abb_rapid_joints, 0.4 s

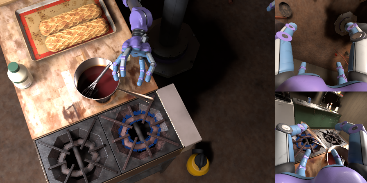R joints 5 10 119 0 -56 154, 709 -360 197, 95 -24 -18, -30 -85 -43, 129, tips 0 -74 179, 74 0 179, 0 74 179, -75 0 179. L joints -6 132 120 147 -76 136, 444 406 242, 0 0 -100, 0 -100 0, 195, tips 0 110 179, 110 0 179, 0 -110 179, -110 0 179. Camera 1261 -425 1494, -35 6 -93, 10 99 2
T_ROB_R: MoveAbsJ [5.1,10.1,118.8,-0.3,-55.7,153.6], vmax, fine, tool0;
T_ROB_R: g_MoveTo 129.2;
T_ROB_R: Set_thumb [0.0,-74.5,179.3];
T_ROB_R: Set_index [74.1,-0.3,179.3];
T_ROB_R: Set_middle [-0.3,74.3,179.0];
T_ROB_R: Set_ring [-74.8,0.1,179.1];
T_ROB_L: MoveAbsJ [-6.0,132.2,120.5,146.8,-76.2,136.0], vmax, fine, tool0;
T_ROB_L: g_MoveTo 195.4;
T_ROB_L: Set_thumb [0.0,109.8,178.8];
T_ROB_L: Set_index [109.9,0.0,178.8];
T_ROB_L: Set_middle [0.0,-109.9,178.8];
T_ROB_L: Set_ring [-109.9,0.0,178.8];

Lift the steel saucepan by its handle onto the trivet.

T_ROB_R: MoveAbsJ [3.8,10.0,127.9,4.0,-65.0,154.1], vmax, fine, tool0;
T_ROB_R: g_MoveTo 129.5;
T_ROB_R: Set_thumb [0.0,-74.6,179.3];
T_ROB_R: Set_index [74.4,-0.5,179.3];
T_ROB_R: Set_middle [-0.1,74.3,178.7];
T_ROB_R: Set_ring [-74.8,0.2,179.1];
T_ROB_L: MoveAbsJ [-6.0,132.3,120.5,146.8,-76.1,136.0], vmax, fine, tool0;
